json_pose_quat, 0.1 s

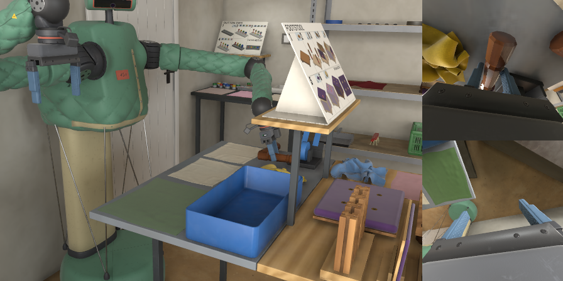R 527 -732 1205, 0 0 -100, 0 -100 0, 110. L 809 105 850, 31 3 -95, -9 100 0, 40. Base. Camera 1310 -1423 1385, -44 85 -28, 88 47 2
{"right": {"position": [0.527, -0.732, 1.205], "rotation": [0.000, -1.000, 0.000, 0.001], "gripper": 0.110}, "left": {"position": [0.809, 0.105, 0.850], "rotation": [0.159, -0.047, 0.986, 0.006], "gripper": 0.040}, "base": [0.000, 0.000, 0.000]}

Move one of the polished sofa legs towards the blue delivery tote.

{"right": {"position": [0.527, -0.733, 1.205], "rotation": [0.001, -1.000, 0.000, 0.002]}, "left": {"position": [0.782, 0.102, 0.872], "rotation": [0.159, -0.038, 0.987, 0.005], "gripper": 0.033}}
